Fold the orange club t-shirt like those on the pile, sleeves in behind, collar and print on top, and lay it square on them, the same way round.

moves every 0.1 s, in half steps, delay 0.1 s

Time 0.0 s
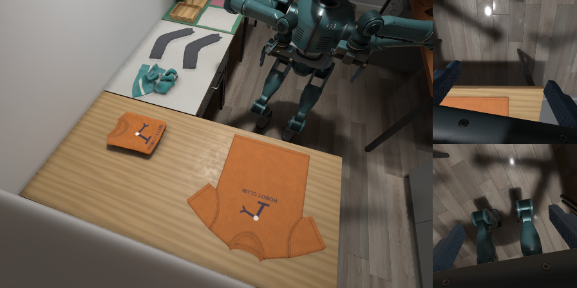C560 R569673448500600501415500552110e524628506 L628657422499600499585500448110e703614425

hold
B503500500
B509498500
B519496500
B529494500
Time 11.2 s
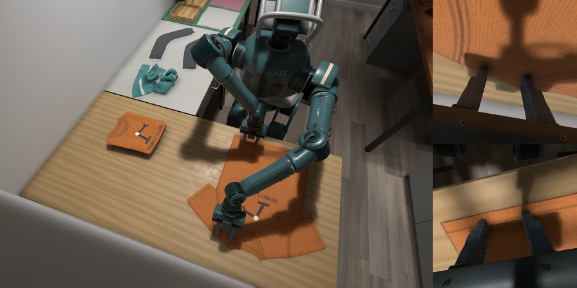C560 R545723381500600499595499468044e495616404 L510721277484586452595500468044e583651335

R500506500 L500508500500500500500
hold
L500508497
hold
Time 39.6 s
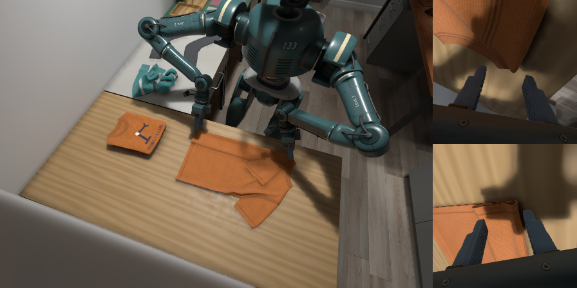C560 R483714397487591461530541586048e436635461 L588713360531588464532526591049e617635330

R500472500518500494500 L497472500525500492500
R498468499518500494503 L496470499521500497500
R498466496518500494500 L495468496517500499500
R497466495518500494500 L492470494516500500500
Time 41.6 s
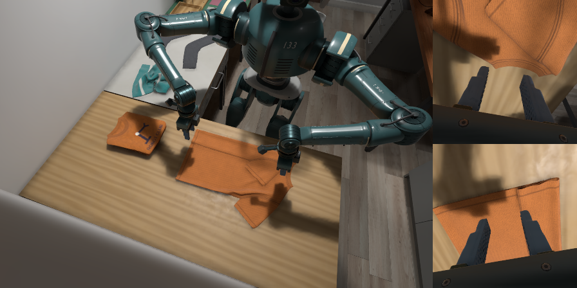C560 R475696375498600493533507594041e441619440 L569694334517598494533500594043e633620333

R483502452504500498500 L464502441504500508500
R484506450503500500497 L461506441504500508500
R484510447503500500500 L459512440501500508500
R483514449 L461518441501500508500e467510493
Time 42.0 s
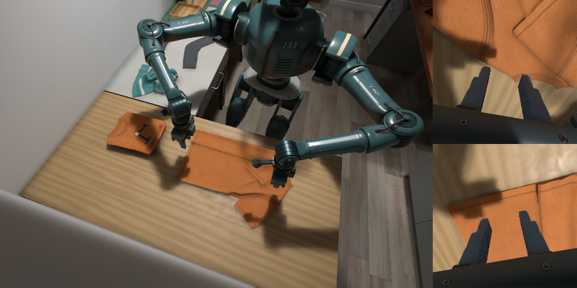C560 R471697363499600496533504594038e444621432 L559695320510599497533499595039e628621331

R483520452503500500500 L464522441502500507500e461508493
R485522453 L464526444502500507497
R487524453501500498500 L465528445500500506500
R486524454501500498497 L466530448500500506500
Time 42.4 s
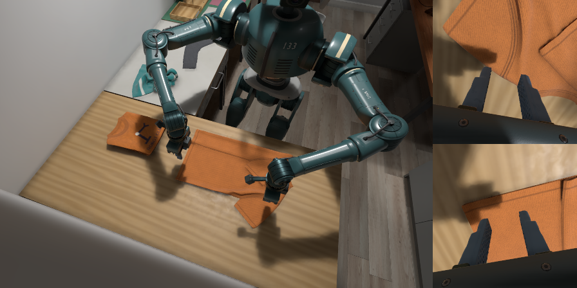C560 R468701353500600499533501594038e449625423 L551700308505600499533500595036e620624330

R486528457 L467530449500500506500
R488528461 L469530453500500506500
R490526463 L471530457
R490522465500500500500 L475528461500500503500
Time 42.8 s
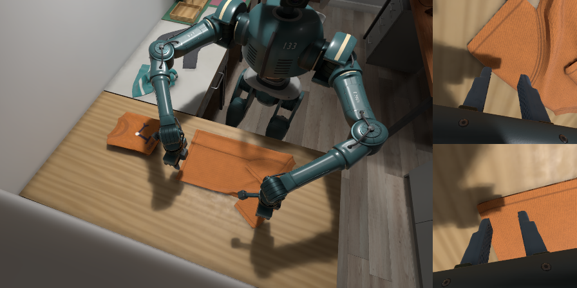C560 R465707344501600499533500594035e455630416 L544706297502600500533500595036e610630329

R492522469 L477526465500500503500
R492520475 L482524469500500503500
R494512485 L487514481
hold
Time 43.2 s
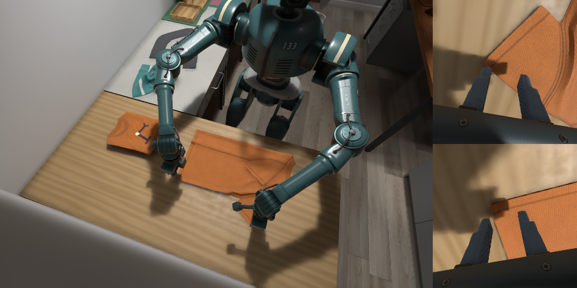C560 R463711338501600500533500594035e460635410 L540711290500600500533500595036e601635330

hold
hold
hold
hold
R503506500502500501500 L502508501
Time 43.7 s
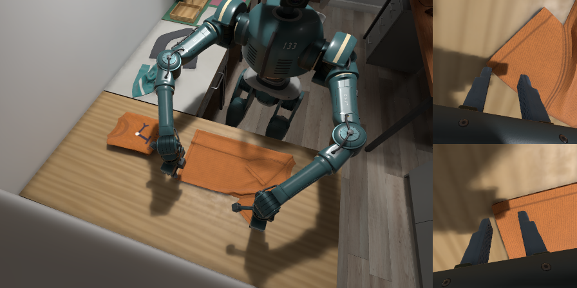C560 R463711337501600500533500594035e461635409 L539711290500600500533500595036e600635330

R504516501 L502516501
R507524501 L502522501
R509526502 L500524503
R509526502 L502528504
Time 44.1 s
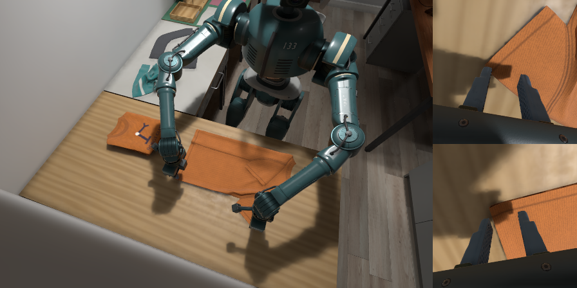C560 R464715338500600500533500594035e462637409 L540715290500600500533500595036e600637331

R507528504 L502526501
R506524502 L502524501
R504520501 L502518501
L502510501
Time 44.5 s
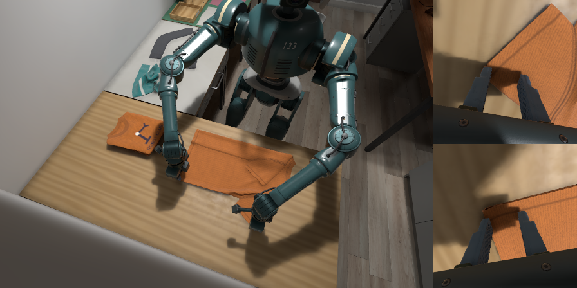C560 R466720338500600500533500594035e463640408 L540720291500600500533500595036e599640331

R502504501
hold
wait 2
R500502500 L500502500
R500506500 L500506500
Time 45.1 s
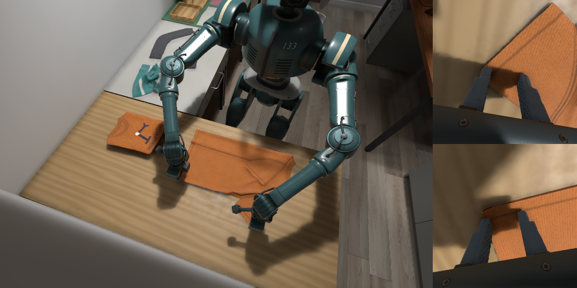C560 R466721338500600500533500594035e463640408 L540721291500600500533500595036e599640331

R500508500 L500508500
R500508500 L500508500
R500506500 L500506500
R501506498 L500506500
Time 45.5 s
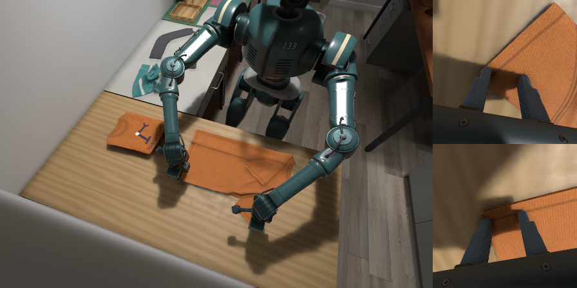C560 R466722338500600500533500594035e464641408 L540722291500600500533500595036e599641331

R501506498 L500508500
R500508500 L500508500
R500508500
R500510500
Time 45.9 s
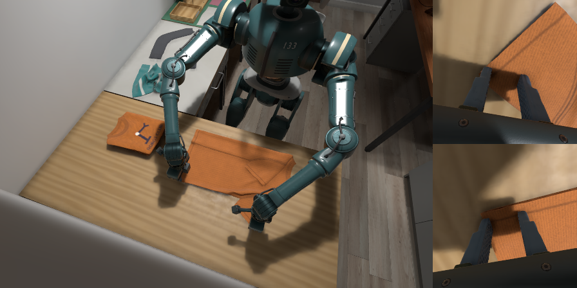C560 R466723338500600500533500594035e464642408 L540723291500600500533500595035e598642331

hold
hold
R500508500
R500508500500500500497 L500508500502500501497
hold
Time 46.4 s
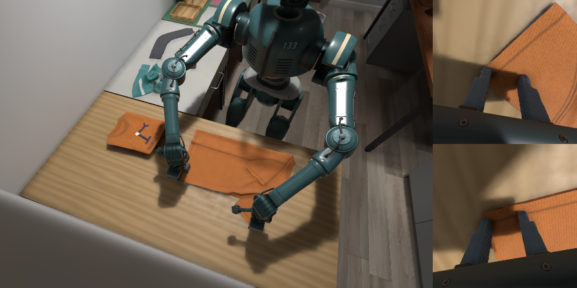C560 R466724338500600500533500594035e464642408 L540723291500600499533501595036e598642331

R500508503500500500504 L502508504501500498496
R502508504 L502508504501500498500
R500508506500500500496 L502508504501500498497
L502508504
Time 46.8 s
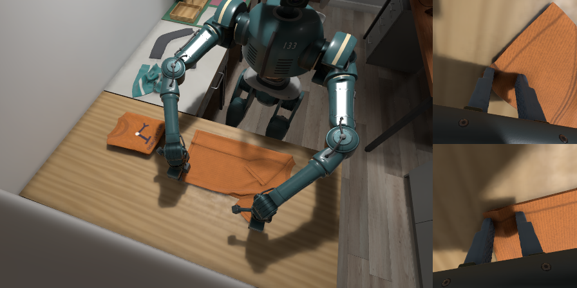C560 R466724338500600500533500594029e464642408 L540723291500600499533501595029e599642331

R499508504502500501497 L502508504501500498496
R500508506 L503508505
R500508506500500500497 L503508505503500500497
R500508506
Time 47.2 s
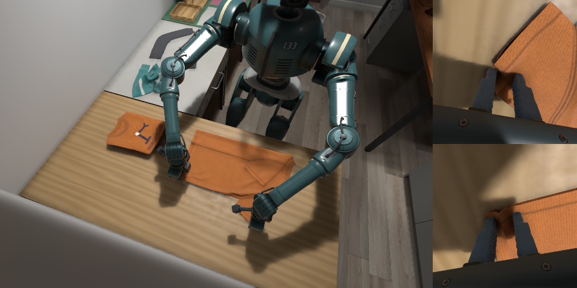C560 R466724339499600500533500595022e463642408 L540723291500600499532501595023e599641331

R500508506501500498497 L502508504501500498496
L503508505
R500508506502500501496 L503508505501502498497
hold
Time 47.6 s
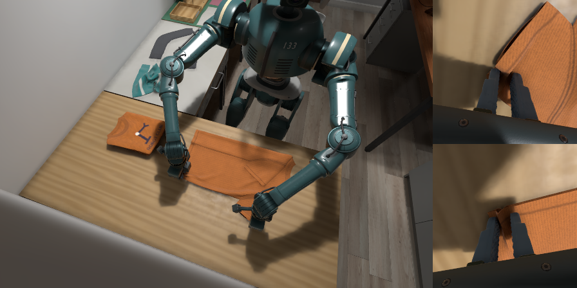C560 R467724340500600500533500595017e463641409 L540723292500600499532501595016e600641331

R500508506500500500497 L502508504501500498496
R500508506501500498500
R500508506501500498497 L503508505500500500497
hold
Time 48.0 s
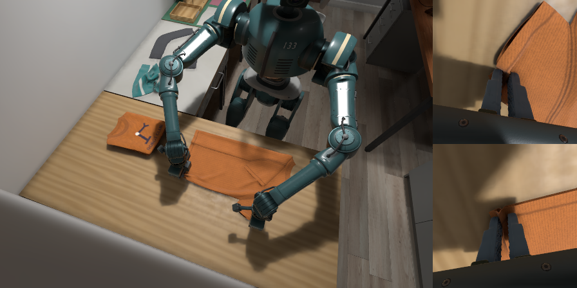C560 R467724340500600500533501595010e462641410 L541723292500600499533501595010e600641331

R502508504502500501497 L503508505
R500508506
R500508506 L503510505503500500495
R500508506501500498500
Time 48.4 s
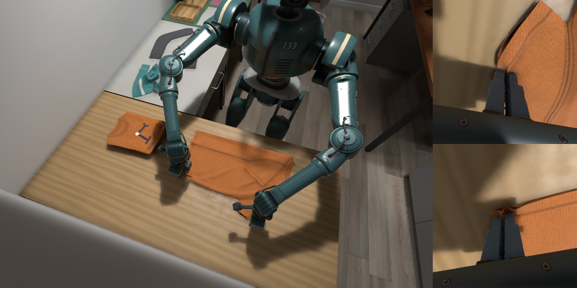C560 R467724341499600500533500595003e462641410 L541723293499600499533501594004e601641331

R500508506 L503508505
hold
hold
hold
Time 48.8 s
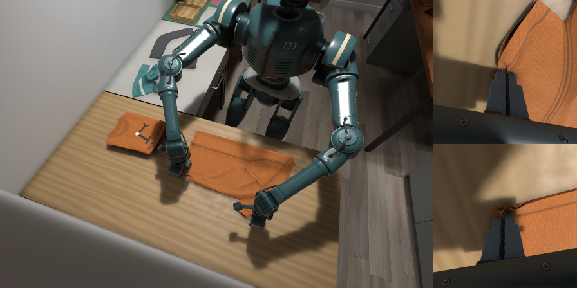C560 R467724341500600500532500595003e461641410 L541723293499600500533501594002e602641331

L502510504
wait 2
R502504504 L502502504503500497500
R502502504501502498500 L502494504502500494500
R500500503 L502486504
R500496503 L500480506
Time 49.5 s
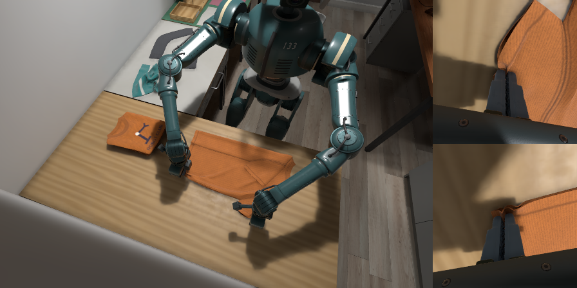C560 R467723342500600500533500594003e461641410 L541722294501600500533499594002e601640331

R500494503 L502478504
R499492502 L500478506
R500492503 L502476507
R502490501 L502474510
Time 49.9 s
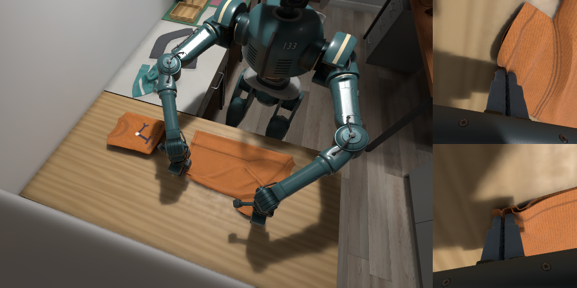C560 R467722342500600500533500594003e460640411 L542717295501600500533499594002e603638330

R502490501 L502474510
R500490503 L504474511
R500490503 L504472511
R502490504 L504472514
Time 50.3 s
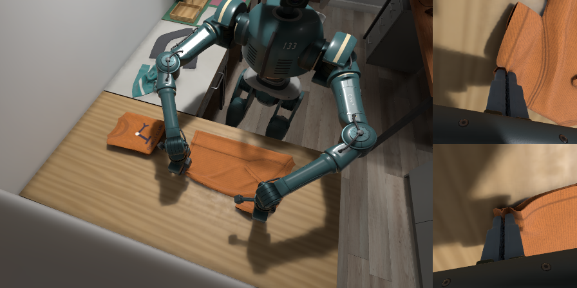C560 R467720343500600500533500594003e459639412 L542711297501600500533499594002e606634330

R502490504499500502500 L504472517499500502500
R500490506496500502500 L506470518496500502500
R502488507493500502500 L508468522493500502500
R502488510490500502500 L508466525490500499500
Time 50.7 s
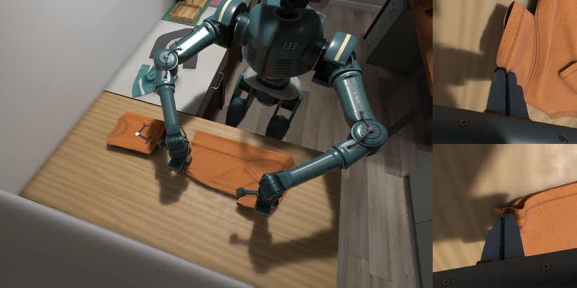C560 R468718343499600498533502594003e458637413 L543705301500600498533502594002e611631329

R502488510489500504500 L508466531489500501500
R502490510486500504500 L510468532486500501500
R504490511486500504500 L511472533486500501500
R503490513486500504500 L511476533486500501500
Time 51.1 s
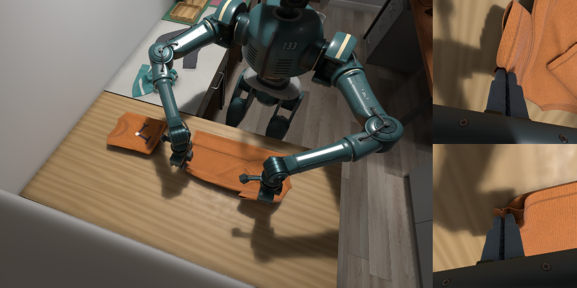C560 R468716346496599489533511594003e453634418 L546698307499599489533511594002e617625329

R503490513486500504500 L510480535485500503500e520478504
R505490512485500506500 L512482536485498503500
R507490514485500506500 L510484537483498501500
R506492515485500506500 L512486539483500501500
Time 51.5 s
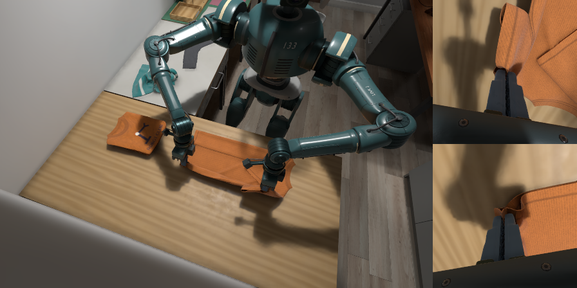C560 R469714348493598480532521592003e449631423 L548694314498598479532520593002e622621330

R504492517485500506500 L512488542483500501500
R504492517485500506500 L512488542483498501500
R506494515485500506500 L513490540480498502500
R504496514483500504500e486494522 L513496540480498502500
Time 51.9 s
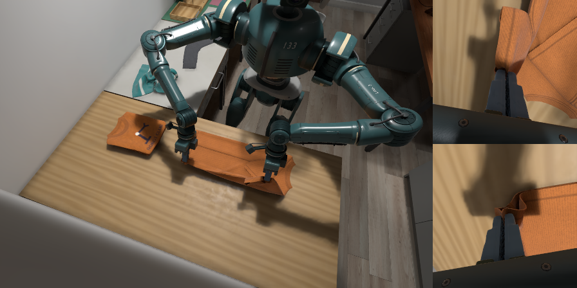C560 R471712352489594468531534589003e446629429 L551691324496594466531534589002e625619331

R505498512483500504500 L512500539483498501500
R503500513485500506500 L512506539483500501500
R504504514485500506500 L512512539483500501500
R504504511485500506500 L511518540483498501500e468506494
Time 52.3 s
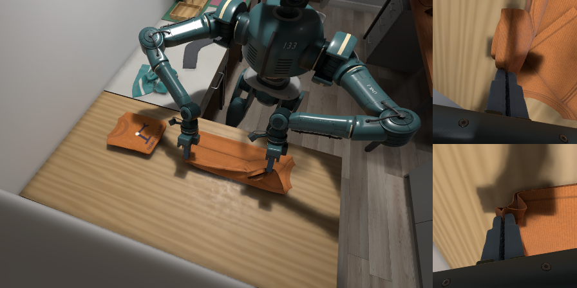C560 R471711354486590459530544585003e443629433 L554691331495589455530544585002e624619331

R504504511485500506500 L512522539483498501500
R502504510485500506500 L512524536483498501500
R504504508486500504500 L511524533486498501500
R503504505489500504500 L510524532487498503500
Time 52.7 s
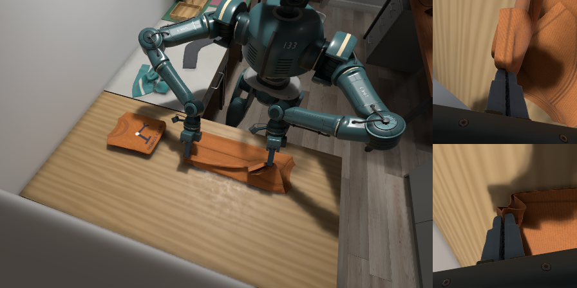C560 R472712357482584449528554579003e442632438 L556696339495583444528555579002e617622330

R502504504489500504500 L508524528489498501500
R502504504490500502500 L508524525489498501500
R502506504492500504500 L508526525490498499500
R500506503492500504500 L508526522490498499500
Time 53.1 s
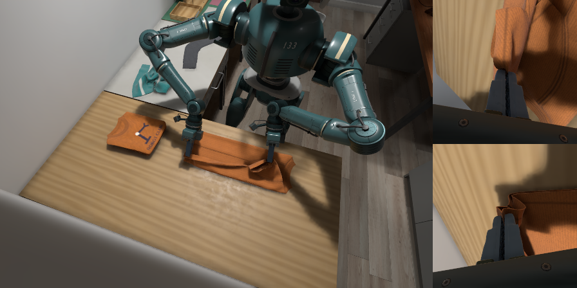C560 R473713358480579442526562574003e441636440 L558702346495577437526562574002e609628329

R500508503493500502500 L507526519492498501500
R500508503494500500500 L507526516494500500500
R502508501496500502500 L506526515494500500500
R500506500496500502500 L505524512
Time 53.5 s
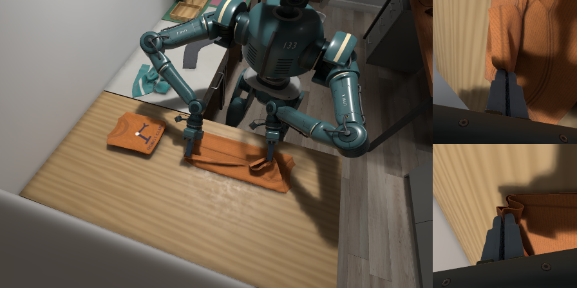C560 R473714358479576439525565572003e441639442 L560707350495574433525566571002e602635330

R500506500496500502500 L504522511497500500500
R500506500496500502500 L504520508497500500500
R500506500 L504518508
R500506500497500500500 L502516507497500500500
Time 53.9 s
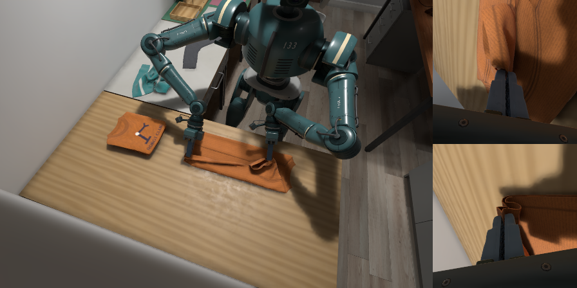C560 R473716358478574436524568570003e441641442 L561712352495572431525568569002e599640331

R500504500 L503516505
R499504502497500500500e501496496 L502516504
R500504500e501498496 L500514503
L500510503
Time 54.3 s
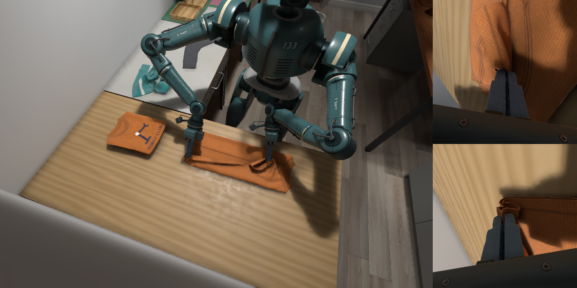C560 R473717358477573435524569569003e441641442 L561715353495571430525569568002e598643332

R500502500 L500506503
hold
hold
hold
R500498500499500502510 L500498500499500502510
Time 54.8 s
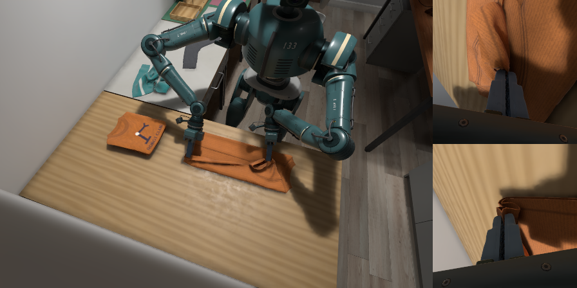C560 R473717358478572435524569568003e441641442 L561716354495572430525569568002e597645332

R500496500499500502513 L500496500500500503514
R500496500502500501500 L500496500502500501500
R499494502503500500511 L500496500504500498512
R500494503504500498500 L502494501507500498500
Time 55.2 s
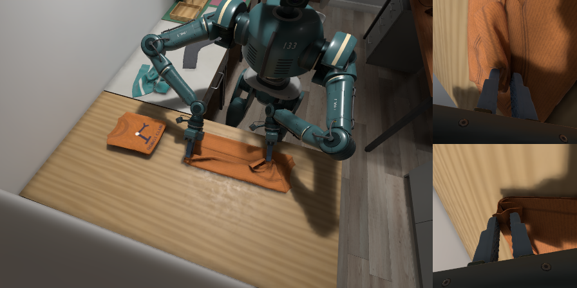C560 R473717358477572435524569568016e441641442 L561716354494572431524569569016e598644332

R500494503507500498513 L502492501510500498512
R502494501508500496500 L499492502510500498500
R502492501508500496514 L500492503512500495514
R502492504511500496500 L500492506516498493500
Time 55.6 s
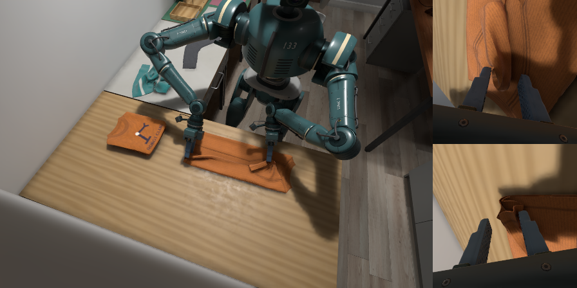C560 R473715359478575438525566571037e441639442 L561714354495576435525564573037e600642331

R502494507517500496512 L503492505519498493513
R502494507521500494500 L502492507521498491500
R504494508522500492500 L502490510523498488500e518474494
R502494510522500492500 L502490510523498488500e517476496
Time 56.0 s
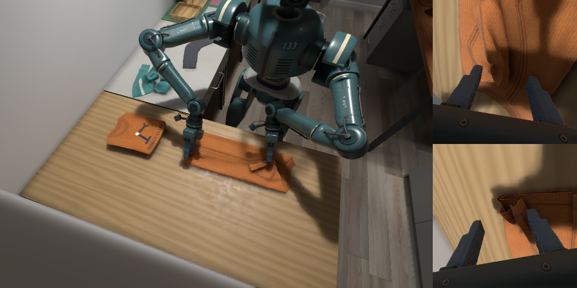C560 R473714360480581445527558577058e441634440 L562713355500583444527554580058e604638330

R504494511522500492500 L504492508522498490500e519478495
R505494512521500494500 L504492508521498491500
R504494514519500493503 L504492508519498490500
R503496515518500494500 L502494510516500490500
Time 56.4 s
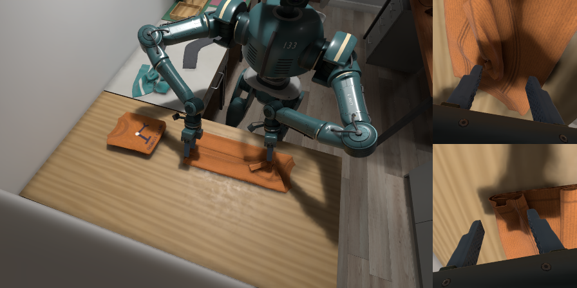C560 R474712362486591461530542586058e442629437 L562711357509591460530536588058e608633329

R504496514518500494500 L502494510515500492500
R505496512515500494500 L504494508514500493500
R504496511512500495500 L503494505512500495500
R504500508 L502496504
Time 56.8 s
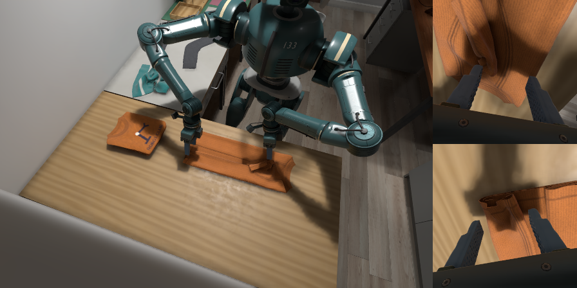C560 R475711365490596472532529590061e442626436 L563709359515594470532524592058e609632329

R502500504503500500500
hold
hold
hold
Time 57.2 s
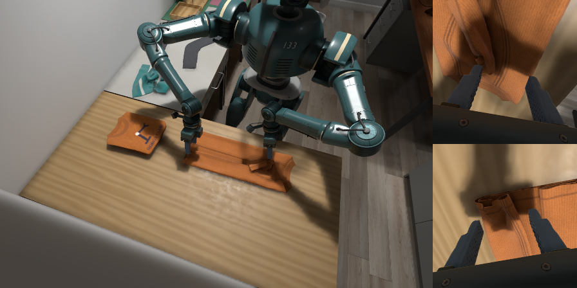C560 R476711366491597475532526591061e442626435 L563709360516595473532521592058e610631329

hold
R499500502502496501500 L496498492503498500496
R500498503503492503497 L494496482507500501488
R502498504503492503500 L492494475509500502500
R503498505504492501500 L490494471509500502491
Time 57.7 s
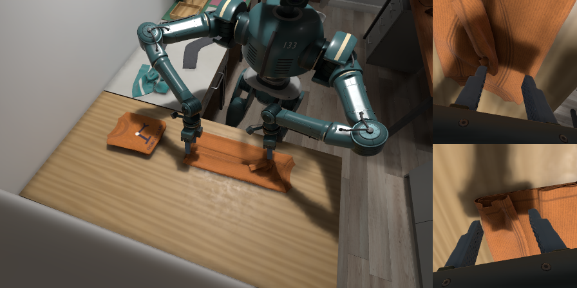C560 R476711367491597476528525593058e442626435 L563708357515596476532518593046e612631329

R502496507504490501500 L487494468510500503500
R502496507503490503500 L486496467512502505491
R502496507503490503500 L488498464512502505500
R501498508503488503500e503488497 L487498463510500503491
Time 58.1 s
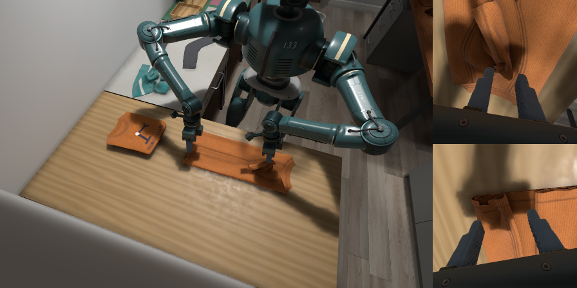C560 R476710368491597478521523595058e442625435 L560707351513598483532512594029e617629329

R501498508503488503497 L484500460512500505500
R502498507505488504500 L482502456512500505491
R504496508505486504500 L479508454510500506500
R504496508505486504500 L476512454510500506496
